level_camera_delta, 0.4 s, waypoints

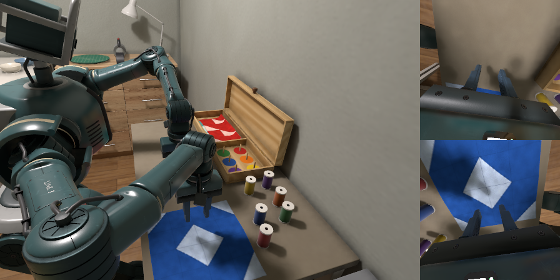R -10 489 448, 0 100 0, -95 0 -32, 40. L -72 489 628, 0 100 0, 95 0 30, 39. Base. Camera 1354, 3 51 86, 100 -5 0

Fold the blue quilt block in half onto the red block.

R500500500 L500500500 B500436500
